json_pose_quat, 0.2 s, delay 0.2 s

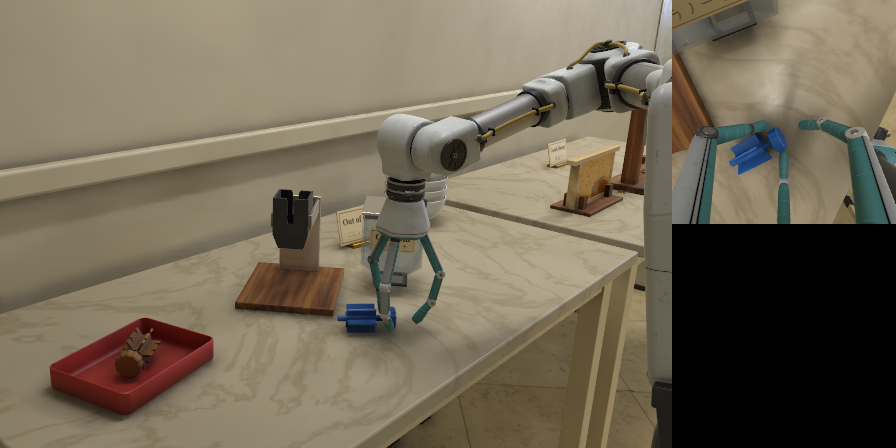R 480 -267 24, 0 -1 -100, -93 38 0, 52, tips 0 -32 200, 28 16 199, -28 16 199. Base. Camera -4 729 526, 50 -81 -30, -85 -53 4
{"arm": {"position": [0.480, -0.267, 0.024], "rotation": [0.000, 0.558, -0.830, 0.003], "gripper": 0.052, "thumb": [0.000, -0.032, 0.200], "index": [0.028, 0.016, 0.199], "middle": [-0.028, 0.016, 0.199]}, "base": [0.000, 0.000, 0.000]}

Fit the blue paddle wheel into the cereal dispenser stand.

{"arm": {"position": [0.481, -0.267, 0.022], "rotation": [0.001, 0.558, -0.830, 0.002], "gripper": 0.050, "thumb": [0.000, -0.029, 0.200], "index": [0.025, 0.015, 0.199], "middle": [-0.026, 0.015, 0.199]}}
